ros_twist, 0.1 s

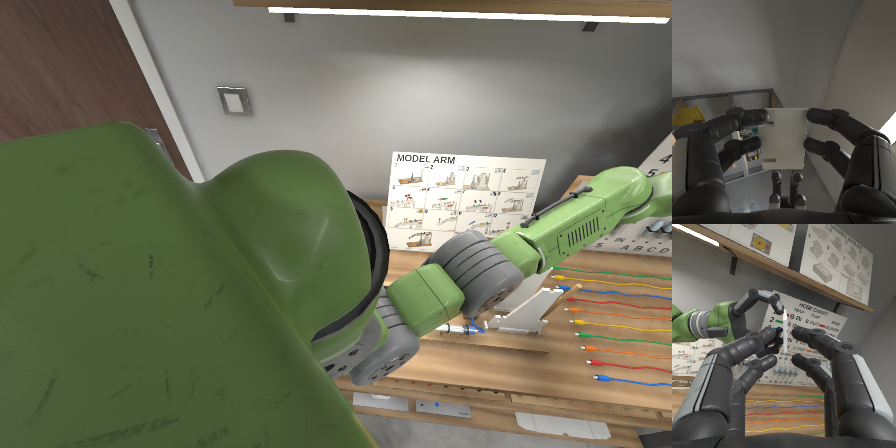R 729 -23 522, 69 73 3, 67 -64 37, 18, tips 18 -17 147, 18 17 146, -18 16 147, -18 -17 147. L 813 61 519, 67 -64 37, -29 23 93, 37, tips 18 30 133, 18 -23 128, -18 -33 132, -18 30 132. Base. Head 67 49. Camera 67 72 773, 26 61 -75, 92 -39 0

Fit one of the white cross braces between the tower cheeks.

right_twist: {linear: {x: 0.000, y: 0.000, z: 0.000}, angular: {x: 0.00, y: 0.00, z: 0.00}}
right_gripper: {position: 0.018}
right_thumb: {thumb_x: 0.000, thumb_y: 0.000, thumb_z: 0.000}
right_index: {index_x: 0.000, index_y: 0.000, index_z: 0.000}
right_middle: {middle_x: 0.000, middle_y: 0.000, middle_z: 0.000}
right_ring: {ring_x: 0.000, ring_y: 0.000, ring_z: 0.000}
left_twist: {linear: {x: -0.011, y: 0.002, z: 0.008}, angular: {x: 0.00, y: 0.00, z: 0.00}}
left_gripper: {position: 0.034}
left_thumb: {thumb_x: 0.000, thumb_y: 0.000, thumb_z: 0.000}
left_index: {index_x: 0.000, index_y: 0.000, index_z: 0.000}
left_middle: {middle_x: 0.000, middle_y: 0.000, middle_z: 0.000}
left_ring: {ring_x: 0.000, ring_y: 0.000, ring_z: 0.000}
cmd_vel: {linear: {x: 0.000, y: 0.000}, angular: {z: 0.00}}
head: {pan: 0.00, tilt: 0.00}
